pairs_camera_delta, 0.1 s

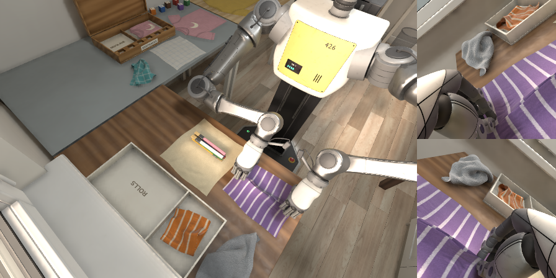R 138 138 813, -8 57 82, -63 60 -48, 1, tips 18 46 131, 24 62 135, 6 63 135, -11 59 131. L 283 241 755, -8 57 82, 63 -61 48, 0, tips 19 -52 130, 25 -61 135, 6 -60 133, -11 -59 131. Base. Camera 774, 6 -56 -83

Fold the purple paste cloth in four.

R: position x=+0 y=-3 z=-5 rotation rx=+0.2 ry=+0.0 rz=+0.0 grip=-1 thumb thumb_x=+1 thumb_y=+13 thumb_z=-5 index index_x=-1 index_y=-11 index_z=-4 middle middle_x=+0 middle_y=-5 middle_z=-2 ring ring_x=+0 ring_y=-1 ring_z=+0 | L: position x=+0 y=-3 z=-5 grip=+1 thumb thumb_x=-2 thumb_y=+8 thumb_z=+4 index index_x=+0 index_y=+2 index_z=+1 middle middle_x=+0 middle_y=+0 middle_z=+2 ring ring_x=+0 ring_y=+3 ring_z=+0 | base forward=+0 left=+0 turn_left=+0.0
